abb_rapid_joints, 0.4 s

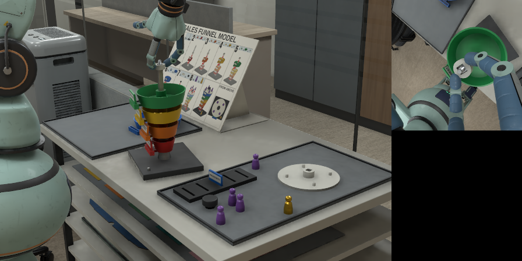R joints 12 3 120 35 59 54, 363 47 1062, 2 48 -88, 6 -88 -48, 93, tips 0 -119 121, 20 10 149, -20 9 149. Torso joints 275. Base. Camera -327 -1188 1389, 51 79 -34, 83 -55 -3
MoveAbsJ [11.6,2.8,120.5,35.2,59.5,54.5], vmax, fine, tool0;
g_MoveTo 92.5;
Set_thumb [0.0,-118.7,120.6];
Set_index [19.7,9.6,149.1];
Set_middle [-20.0,9.4,148.6];
Set_torso [275.1];
Set_base [0.0,0.0,0.0];

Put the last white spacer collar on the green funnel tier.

MoveAbsJ [11.6,4.5,121.9,36.3,57.0,52.3], vmax, fine, tool0;
g_MoveTo 77.0;
Set_thumb [0.0,-118.9,120.6];
Set_index [11.2,8.5,146.4];
Set_middle [-13.4,8.0,146.4];
